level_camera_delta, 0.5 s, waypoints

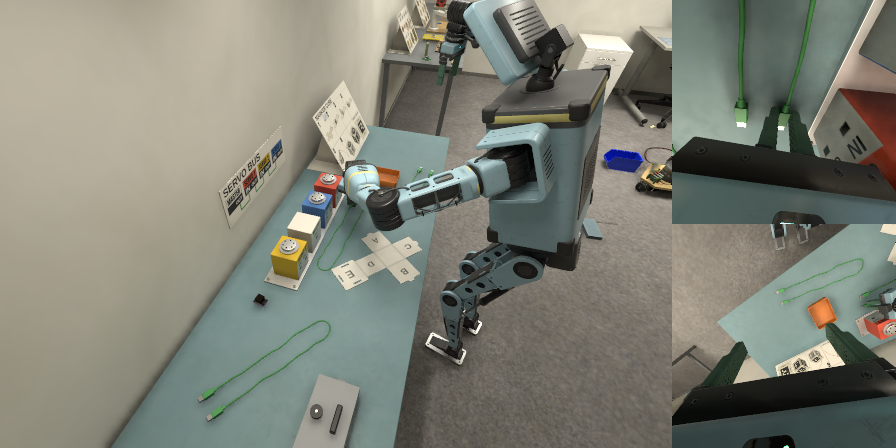R 413 476 1297, 0 100 0, -61 0 -79, 110. L 66 896 1070, -3 96 28, -92 -13 38, 15. Base. Camera 914, 0 69 73, 100 0 0

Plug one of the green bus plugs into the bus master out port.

R500499500500500500500 L500492500500500500485 B500500500
